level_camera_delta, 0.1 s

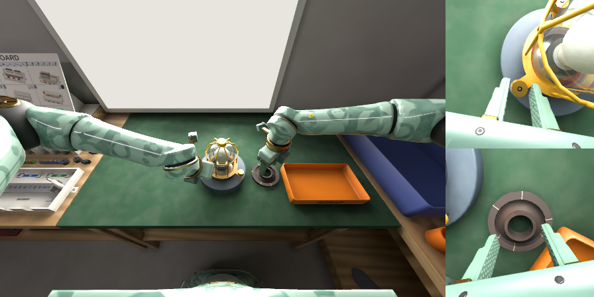R 170 466 316, 1 100 1, 76 -1 65, 60. L -73 455 288, 11 90 42, 96 1 -27, 29. Base. Head 0 49. Camera 526, 0 75 66, 100 0 0

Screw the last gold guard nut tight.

R500500500 L500500501500502500474 B500500500
